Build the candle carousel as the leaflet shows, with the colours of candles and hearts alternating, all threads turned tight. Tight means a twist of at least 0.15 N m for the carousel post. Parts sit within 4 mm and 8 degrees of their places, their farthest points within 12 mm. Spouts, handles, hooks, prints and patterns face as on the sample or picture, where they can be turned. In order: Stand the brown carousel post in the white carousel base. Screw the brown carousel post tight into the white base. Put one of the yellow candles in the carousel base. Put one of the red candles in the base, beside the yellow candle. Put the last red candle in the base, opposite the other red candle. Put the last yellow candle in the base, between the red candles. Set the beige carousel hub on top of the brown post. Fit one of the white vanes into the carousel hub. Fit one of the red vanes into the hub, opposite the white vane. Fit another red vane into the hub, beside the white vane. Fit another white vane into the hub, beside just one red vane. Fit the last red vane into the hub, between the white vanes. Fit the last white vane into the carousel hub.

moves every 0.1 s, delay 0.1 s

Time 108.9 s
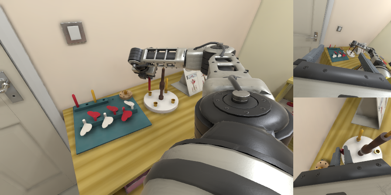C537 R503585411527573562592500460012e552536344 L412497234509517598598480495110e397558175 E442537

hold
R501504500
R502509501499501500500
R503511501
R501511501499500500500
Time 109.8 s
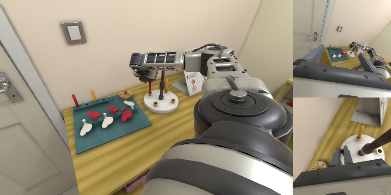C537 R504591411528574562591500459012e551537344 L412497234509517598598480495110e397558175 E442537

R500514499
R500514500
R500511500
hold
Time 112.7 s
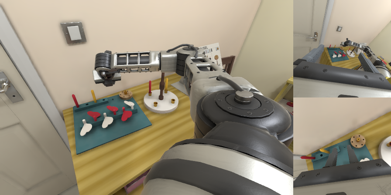C537 R447584391478574564594500533031e531538349 L412497234509517598598480495110e397558175 E442537

R451503485500481501500
R451503485500481501500
R452504485500482500500
R455504486500483500500
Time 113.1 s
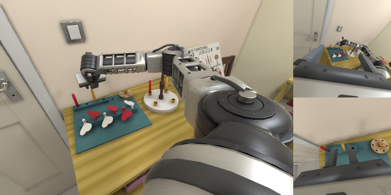C537 R426584385461573556582500558031e519539348 L412496234509517598598480495110e397558175 E442537

R465505489500486500500
R477504493500491501500
R489502497500495501500
hold
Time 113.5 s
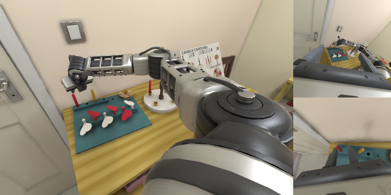C537 R411586380451573547569500573031e510540347 L412496234509517598598480495110e397558175 E442537

hold
hold
R495503499
R489507499
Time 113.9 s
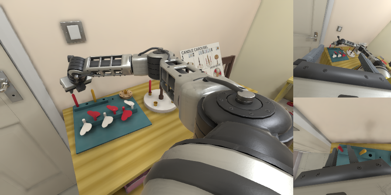C537 R410587380450573546567500574031e509540347 L412496234509517598598480495110e397558175 E442537

R487513500
R489517503
R492518504
R494515504
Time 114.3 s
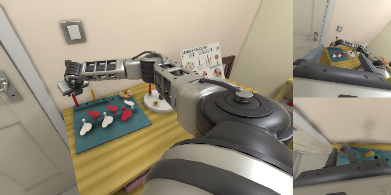C537 R405592380450573546567500574031e504543345 L412496234509517598598480495110e397558175 E442537

R496513503
R497512503
R498507502
hold
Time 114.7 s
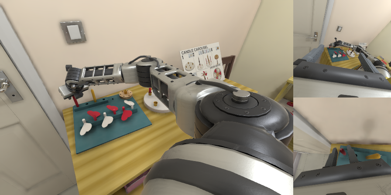C537 R403598382450573546567500574031e501546344 L412496234509517598598480495110e397558175 E442537

hold
R500500500500500500479
hold
hold
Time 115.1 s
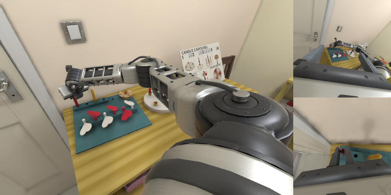C537 R403598382449573546567500574012e501546343 L412496234509517598598480495110e397558175 E442537

hold
R500500500500500500497
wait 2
R500492500
R500484500e500489502
R500476500
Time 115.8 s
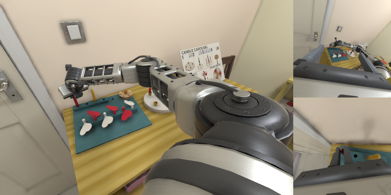C537 R403596382450573546567500574012e501545343 L412496234509517598598480495110e397558175 E442537

R501473499500501500500
R508475498500503500500
R516479497500505500500
R530485494500507500500
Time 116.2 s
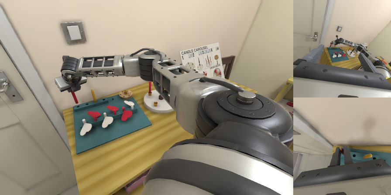C537 R405586381451573547569500572012e503541345 L412497234509517598598480495110e397558175 E442537

R542490490500508500500
R550494490500510500500
R552496491500510500500
R554498494500510499500
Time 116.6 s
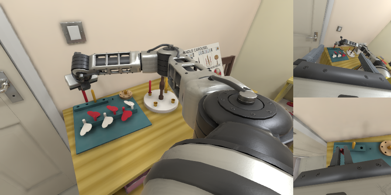C537 R423582378457573554578500563012e517538348 L412497234509517598598480495110e397558175 E442537

R555499498499511499500
R557499501499511500500
R557499503500511500500
R557498504500511499500
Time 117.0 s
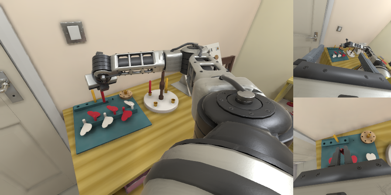C537 R447581377465573559587500550012e535537348 L412497234509517598598480495110e397558175 E442537

R556498506500511499500
R556499508500511500500
R556499508500510500500
R555498509499510500500
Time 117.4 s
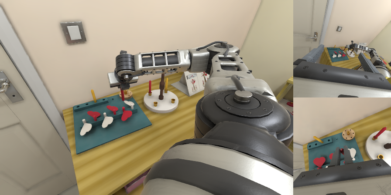C537 R471580380475573564593500536012e554535343 L412497234509517598598480495110e397558175 E442537

R555498510499511500500
R555498511500511499500
R555497511500511499500e534495475
R555497512500510500500e533499472
